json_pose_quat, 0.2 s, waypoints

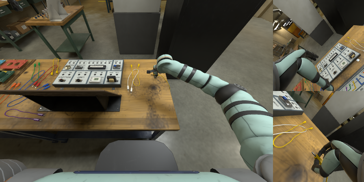R 590 -128 100, -1 0 -100, 100 0 -1, 3, tips 14 27 90, 16 47 91, 5 38 53. L 433 357 494, 0 0 -100, -100 0 0, 81, tips 13 10 103, 18 -89 104, 3 -90 105. Base. Head 0 49. Camera 121 1 568, 58 0 -81, 0 -100 0
{"right": {"position": [0.590, -0.128, 0.100], "rotation": [0.002, -0.708, -0.706, 0.002], "gripper": 0.003, "thumb": [0.014, 0.027, 0.090], "index": [0.016, 0.047, 0.091], "middle": [0.005, 0.038, 0.053]}, "left": {"position": [0.433, 0.357, 0.494], "rotation": [0.001, 0.707, -0.707, 0.002], "gripper": 0.081, "thumb": [0.013, 0.010, 0.103], "index": [0.018, -0.089, 0.104], "middle": [0.003, -0.090, 0.105]}, "base": [0.000, 0.000, 0.000], "head": [0.000, 0.851]}

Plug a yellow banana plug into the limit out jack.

{"right": {"position": [0.602, -0.130, 0.063], "rotation": [0.000, -0.708, -0.706, -0.002], "gripper": 0.001, "thumb": [0.016, 0.034, 0.087], "index": [0.017, 0.041, 0.088], "middle": [0.005, 0.038, 0.052]}, "head": [0.001, 0.849]}
